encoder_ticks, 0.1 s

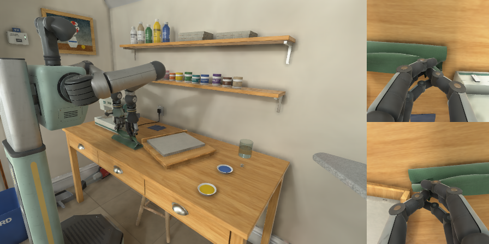R joints 105 16 -113 113 -68 5 96, 435 -45 92, 1 -1 -100, 2 100 -1, 0, tips 0 -6 144, 23 -3 143, 0 11 148, -23 -7 143. L joints 105 31 -114 119 -70 3 85, 439 131 92, 0 0 -100, 2 100 0, 0, tips 0 5 144, 23 7 143, 0 -10 150, -23 8 143. Torso joints 666. Base. Camera -264 -1041 551, 74 60 -30, 64 -77 3
3241,2235,765,3339,1274,2107,3145,0,0,-6,144,23,-3,143,0,11,148,-23,-7,143,3237,2400,757,3403,1248,2080,3015,0,0,5,144,23,7,143,0,-10,150,-23,8,143,666,0,0,2048

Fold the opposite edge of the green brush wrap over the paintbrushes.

3220,2230,763,3391,1277,2070,3197,0,0,7,137,23,-3,143,0,-3,143,-23,-7,142,3218,2405,748,3460,1255,2042,3062,0,0,-10,136,23,8,142,0,7,143,-23,9,142,667,0,0,2048
